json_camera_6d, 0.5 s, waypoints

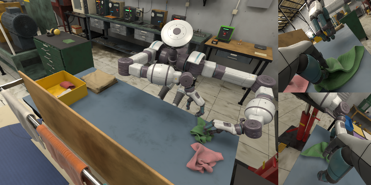R 385 129 1033, -8 76 65, 72 49 -48, 50, tips 22 23 153, 30 93 155, 6 94 155. L 461 270 981, -46 61 64, 83 55 8, 0, tips 22 -50 151, 30 -70 154, 6 -68 152. Base. Camera 825, 5 -79 -61
{"right": {"position": [0.385, 0.129, 1.033], "rotation": [0.686, -0.431, 0.587, 0.723, 0.493, -0.484], "gripper": 0.050, "thumb": [0.022, 0.023, 0.153], "index": [0.030, 0.093, 0.155], "middle": [0.006, 0.094, 0.155]}, "left": {"position": [0.461, 0.270, 0.981], "rotation": [0.303, -0.573, 0.762, 0.833, 0.548, 0.081], "gripper": 0.000, "thumb": [0.022, -0.050, 0.151], "index": [0.030, -0.070, 0.154], "middle": [0.006, -0.068, 0.152]}, "base": [0.000, 0.000, 0.000]}

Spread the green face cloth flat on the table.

{"right": {"position": [0.446, 0.149, 1.051], "rotation": [0.445, -0.535, 0.718, 0.895, 0.297, -0.333], "gripper": 0.054, "thumb": [0.022, 0.021, 0.153], "index": [0.030, 0.094, 0.155], "middle": [0.006, 0.095, 0.155]}, "left": {"position": [0.461, 0.269, 0.981], "rotation": [0.303, -0.572, 0.762, 0.833, 0.548, 0.081], "gripper": 0.000, "thumb": [0.025, -0.073, 0.142], "index": [0.029, -0.054, 0.147], "middle": [0.006, -0.064, 0.150]}, "base": [0.000, 0.000, 0.000]}
